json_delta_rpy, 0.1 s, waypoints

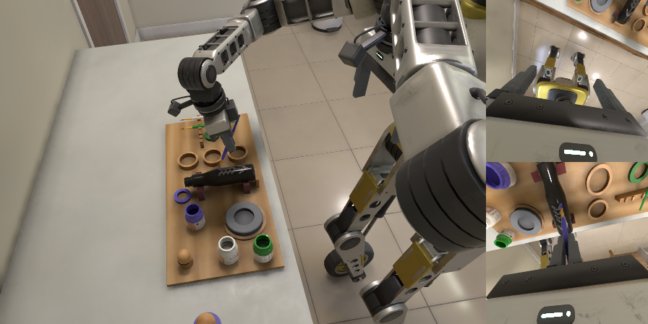R 420 -194 156, -23 3 -97, -15 -99 0, 7. L 214 29 371, 0 0 -100, 0 -100 0, 110. Base. Camera 535 413 763, -16 -66 -74, -96 29 -5

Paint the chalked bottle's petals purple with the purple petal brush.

{"right": {"position": {"x": -0.2, "y": -4.8, "z": 5.7}, "rotation": {"roll": -0.4, "pitch": -0.1, "yaw": -0.1}, "grip": 0.00}, "left": {"position": {"x": 0.6, "y": -1.0, "z": -0.5}}, "base": {"forward": 0.0, "left": -0.1, "turn_left": 0.0}}
